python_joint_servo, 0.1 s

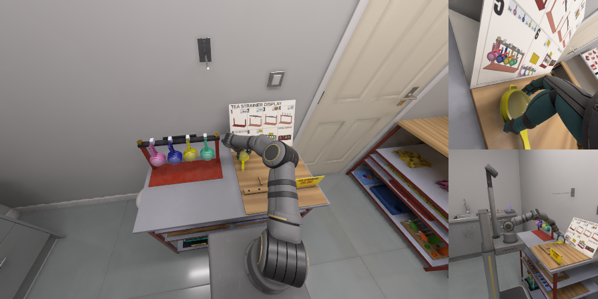R joints 22 66 43 75 92 -69 -69, 600 -52 854, -4 -3 -100, 45 -89 1, 65, tips 13 0 105, 17 77 106, 4 79 105. Torso joints 582. Base. Head -8 47. Camera 19 148 1554, 67 -9 -73, -14 -99 0
arm.servo_j([0.384, 1.144, 0.752, 1.316, 1.600, -1.196, -1.200])
arm.gripper.move(0.065)
arm.move_thumb(0.013, 0.000, 0.105)
arm.move_index(0.017, 0.077, 0.106)
arm.move_middle(0.004, 0.079, 0.105)
torso.move(0.582)
base.move(0.000, 0.000, 0.000)
head.move(-0.139, 0.821)

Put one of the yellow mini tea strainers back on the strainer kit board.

arm.servo_j([0.378, 1.165, 0.734, 1.320, 1.577, -1.173, -1.170])
arm.gripper.move(0.050)
arm.move_thumb(0.013, 0.010, 0.105)
arm.move_index(0.017, 0.070, 0.106)
arm.move_middle(0.004, 0.075, 0.105)
